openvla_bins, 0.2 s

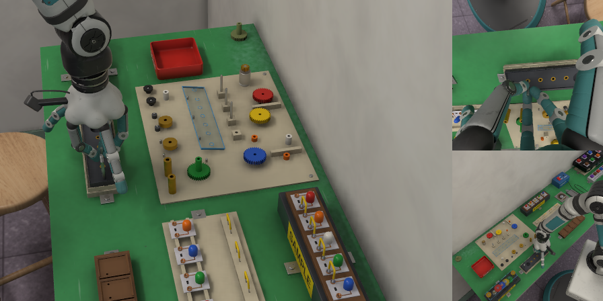R -222 2 1275, -1 75 66, 72 -46 52, 5, tips 0 -9 147, 109 -36 132, 7 9 147, -7 9 148, -110 -36 132. Base. Camera 904, 1 -75 -66

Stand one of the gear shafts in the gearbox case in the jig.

128 119 121 128 128 128 17 128 125 128 128 128 128 129 130 128 127 130 128 128 128 128 128 128 128
